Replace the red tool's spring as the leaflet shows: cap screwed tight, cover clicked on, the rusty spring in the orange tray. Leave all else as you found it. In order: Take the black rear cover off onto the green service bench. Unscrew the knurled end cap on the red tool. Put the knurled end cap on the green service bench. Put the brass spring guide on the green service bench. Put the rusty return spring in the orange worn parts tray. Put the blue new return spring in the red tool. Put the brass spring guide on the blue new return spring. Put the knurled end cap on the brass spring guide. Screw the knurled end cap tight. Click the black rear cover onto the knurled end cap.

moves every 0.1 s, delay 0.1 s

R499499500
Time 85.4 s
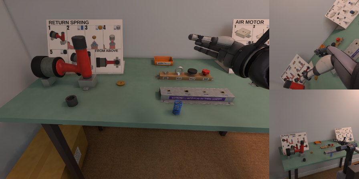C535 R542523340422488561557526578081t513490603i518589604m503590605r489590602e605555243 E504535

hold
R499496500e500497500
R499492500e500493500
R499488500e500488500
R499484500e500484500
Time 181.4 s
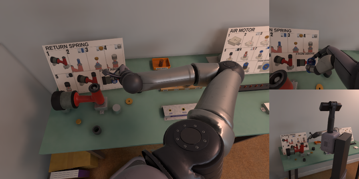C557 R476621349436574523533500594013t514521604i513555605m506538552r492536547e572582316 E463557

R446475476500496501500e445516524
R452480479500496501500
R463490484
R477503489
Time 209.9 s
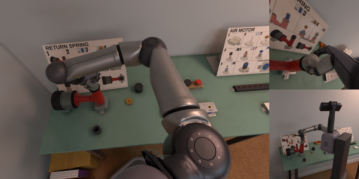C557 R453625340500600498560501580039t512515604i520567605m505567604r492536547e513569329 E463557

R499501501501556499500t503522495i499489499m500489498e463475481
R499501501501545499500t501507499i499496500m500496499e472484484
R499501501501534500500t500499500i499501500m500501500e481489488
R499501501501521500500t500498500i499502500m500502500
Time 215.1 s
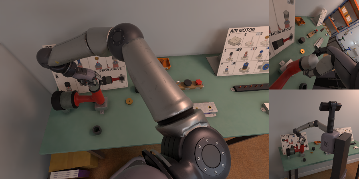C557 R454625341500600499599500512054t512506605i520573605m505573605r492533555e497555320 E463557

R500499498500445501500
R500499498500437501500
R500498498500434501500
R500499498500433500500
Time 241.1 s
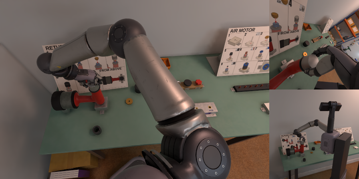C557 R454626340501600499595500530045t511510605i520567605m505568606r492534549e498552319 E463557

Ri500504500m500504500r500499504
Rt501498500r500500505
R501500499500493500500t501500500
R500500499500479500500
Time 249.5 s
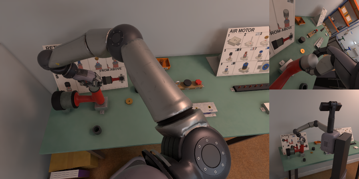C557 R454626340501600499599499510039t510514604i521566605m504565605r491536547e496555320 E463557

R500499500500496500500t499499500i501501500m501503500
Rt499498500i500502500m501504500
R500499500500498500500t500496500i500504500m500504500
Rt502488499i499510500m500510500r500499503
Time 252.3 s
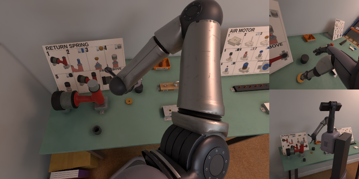C557 R498638349473589537585504553078t513494604i520584605m506585605r491534555e539545324 E463557

R535552522514487508500e523541509
R533549521513488508500
R529542518511489506500
R523532514508492505500
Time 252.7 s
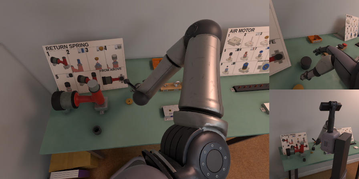C557 R509655356458579545575503566078t513494604i520584605m506585605r491534555e547559327 E463557

R516521509505495503500
R509511505
hold
R501501501501499500500
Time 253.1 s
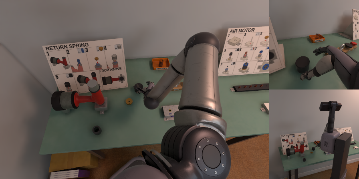C557 R515664360451574547570501571078t513494604i520584605m506585605r491534555e550566327 E463557

hold
hold
R499499499
hold
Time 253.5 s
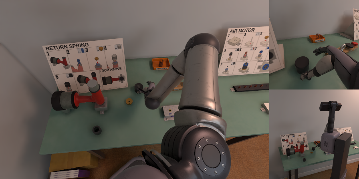C557 R515664360451573547569501572078t513494604i520584605m506585605r491534555e550567328 E463557

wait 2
R494507506t500503500i500497500m500497500
R489515511t500510502i499495501m500495500
R486519514t500504500i500496500m500497500
R486519513500501500500t500509501i500495501m500496500
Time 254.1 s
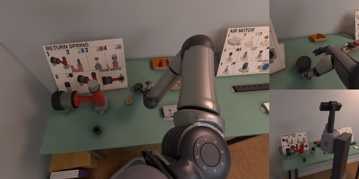C557 R513667363451573547569500572069t513500605i520581606m505581605r491534555e548569328 E463557

R487517511500502501500t501522500i499489501m500489500r500500498
R489515509499502501500t500503499i500495500m500494500r500500501
R493510506t500504499i500492499m500489500r500500501
R496505502500500500500t499488499i500506499m500495500
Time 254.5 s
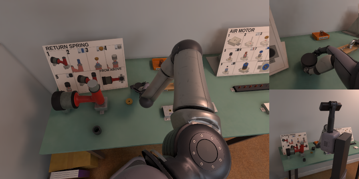C557 R510673367451573547571501571051t513510605i520574606m505573605r491534555e542574330 E463557

Rm500495500
R499500499501499499500t500512499i500494500m500495499r500500499
Rt502535493i499480498m499487496r500500497
R499499499501498499500t500499500i500499500m500499500r500499500
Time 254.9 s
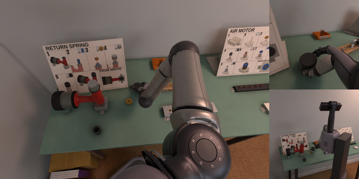C557 R509674367451573548570501571048t513509605i520572606m505567605r491534555e541575330 E463557

Rt500504500i500498500m500496500r500500501
Rt502522495i499489499m500488497r500500499
Rt504542486i499479496m500481494
Rt505546481i498477495m499477492
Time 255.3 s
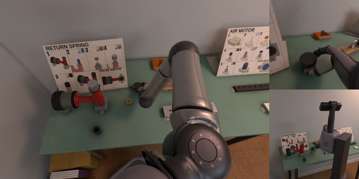C557 R509674367451573547569500572045t513511605i520570605m505566605r491534554e540575330 E463557

Rt503540486i499480497m499479493r500500498
Rt503532491i499484498m499483495r500500498
R500494499t502524494i500488498m500487496r500500498
R500484499t501515497i500492499m500491497r500500498
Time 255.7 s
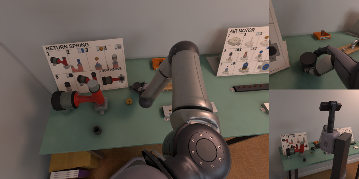C557 R509674367451573547569500572044t512512605i520570605m505567605r491534552e540575330 E463557

R497474498t501509499i500495500m500494499r500500498
R492467496500498500500t501507499i500497500m500495499r500501498
R484460492500496500500t501505500i500498500m500497500r500501498
R476454488500493500500t501507499m500496499
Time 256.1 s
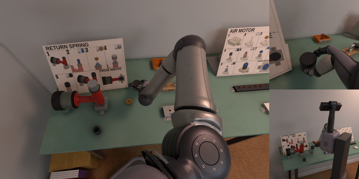C557 R507666366450573547568500573046t513510604i520570605m505567605r491534549e543570330 E463557

R470449485500492500500t501514499i499494500m500493499
R466446483500491500500t502524496i499489499m500488497r500501500
R464445482500490500500t503532492i499484498m500484495
R464444481500490500500t502531492r500501499
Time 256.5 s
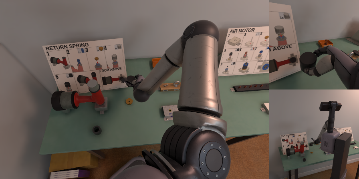C557 R498649362446573542562500579044t513511605i520570605m505567605r491535548e545558327 E463557

R464444481501489500500t502529492m499483495
R464444481501489500500t502526494i499486498m499485496e501462482
R463445481500488500500t502521496i499489499m499487497e500463480
R462446481500488500500t502516498i499492500m500490498e499464479
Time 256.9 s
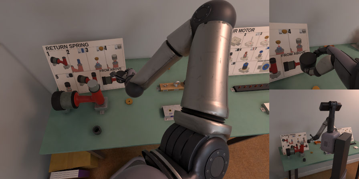C557 R486631356442573535552500586044t512511605i520569605m505566605r491536547e545544323 E463557

R460448480500488500500t502512498i499494499m500492498e495465478
R458449479500487500500t501509499i499495500m500494499
R455456477500488500500t501507500i500496500
R451468475500490500500t500511499i500495500m500493499
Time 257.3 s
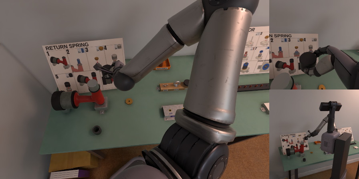C557 R473614350437573527539500592045t513510604i520570605m505566605r491536547e543532316 E463557

R452484476500492500500t501518497i500492499m500491497
R457500479500493500500t502527494i499488498m499487496
R468512484500494500500t502530492i499486498m499485495
R481519490t502527494i499487499m499486496
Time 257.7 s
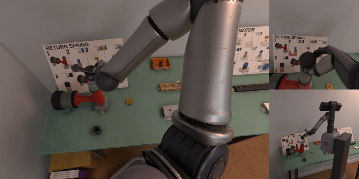C557 R458609342436574521531500595044t513511605i520569605m505566605r491536547e534526313 E463557

R491518495t501524495i499489499m500487496
Rt501520497i499490499m500489497
Rt501515498i500493500m500491498
Rt501511499i500495500m500493499
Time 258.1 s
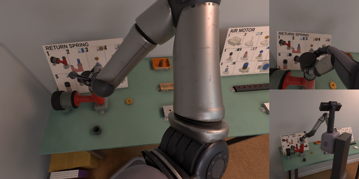C557 R454614341435573519528500596044t513511605i519569605m505566605r491536547e527529315 E463557

Rt501509499i500496500m500494499
Rt501510499m500494498
Rt501516498i500493499m500492498
Rt501523496i499490499m500489497
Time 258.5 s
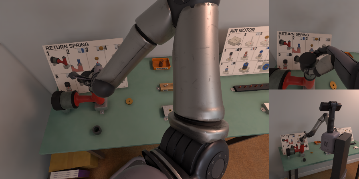C557 R454615341435573519528500596045t513510605i520569606m505566605r491536547e527530315 E463557

Rt501525495i499488498m500487496
Rt501524496i499489499m499488497
Rt502521496i499491499
Rt502520497m500489497
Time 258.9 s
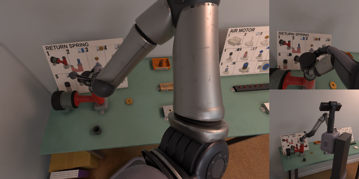C557 R454615341435573519528500596044t512511605i520569605m505566605r491536547e527530315 E463557

R500500498t502517497i500493499m500491497
R503501497500500501500t502516498
R506503497
R508505497t502517498
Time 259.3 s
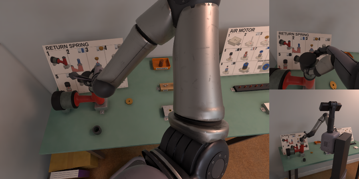C557 R455615340434573519528500596044t513510605i520569605m505566605r491536547e527530316 E463557

R507507497501500501500t501519497i499492500m500490498
R505509497t501520496m500490497
R502512498t501521496i499491499
R501515498m500489497
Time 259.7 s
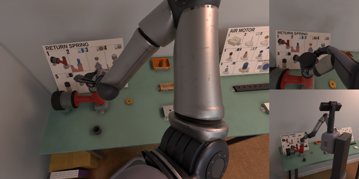C557 R457617340434572520528500596044t513511605i519569606m505566605r491536547e528531317 E463557

R500518499
R499519499t502520497
R499518499t501519497
R499512499t501518497i500492499
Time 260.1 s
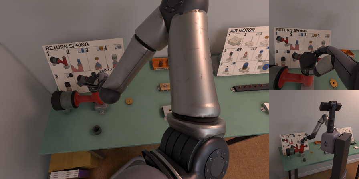C557 R457623340434572520528500596044t513511605i519569605m506566605r491536547e525535319 E463557

Rt501517497m499490497
Rt501516498i500493500
R500500499t502521497i499490500m499488497
Rt503536490i499483498m500482494
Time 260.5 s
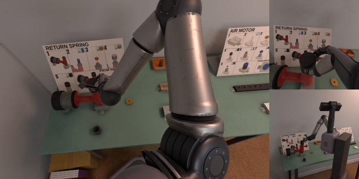C557 R457626340434572520528500596044t513510605i520569605m505566605r491536547e524538321 E463557

R499501499t505547481i498476495m500476491
R499501499t505547480i498476494m500476490
R499501499i498475494m499475490
R499504499t506547479
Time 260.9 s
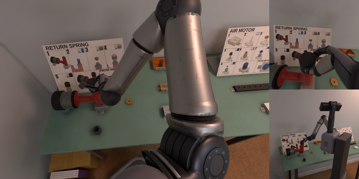C557 R457626340434572520528500596042t512512605i521568606m506566605r491536547e523538321 E463557

R499507500
R499510500
R499513500
R498515500
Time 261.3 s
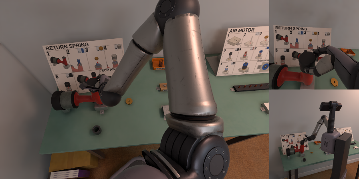C557 R457627340433572520528499596042t513512605i522568606m507565605r491536547e523539322 E463557

R497516501
R497516501
hold
hold
